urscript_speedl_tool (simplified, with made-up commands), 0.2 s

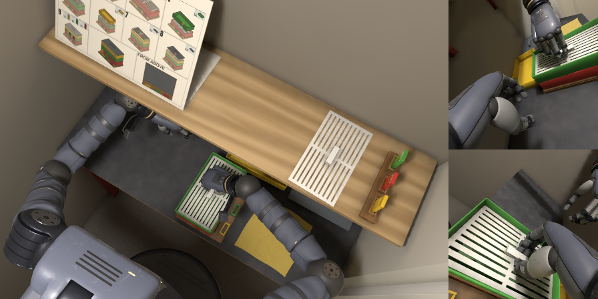R -5 1288 336, -1 100 3, -86 -2 51, 9, tips 16 34 124, 22 58 125, 4 58 125, -13 52 121, -27 53 110. L -120 1232 507, 17 98 -3, -97 17 17, 34, tips 15 -22 125, 21 -71 125, 4 -71 125, -12 -72 121, -27 -73 110. Base. Camera 2115, 2 94 35, 100 -3 0

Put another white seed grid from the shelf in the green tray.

right: speedl(in_tool([0.004, 0.000, 0.017, 0.00, 0.00, 0.00]), a=5)
right: rq_move(255)
right: set_thumb([0.000, 0.000, 0.000])
right: set_index([0.000, 0.000, 0.000])
right: set_middle([0.000, 0.000, 0.000])
right: set_ring([0.000, 0.000, 0.000])
right: set_little([0.000, 0.000, 0.000])
left: speedl(in_tool([0.000, 0.000, 0.000, 0.00, 0.00, 0.00]), a=5)
left: rq_move(165)
left: set_thumb([0.000, 0.000, 0.000])
left: set_index([0.000, 0.000, 0.000])
left: set_middle([0.000, 0.000, 0.000])
left: set_ring([0.000, 0.000, 0.000])
left: set_little([0.000, 0.000, 0.000])
set_base([0.000, 0.000, 0.00])
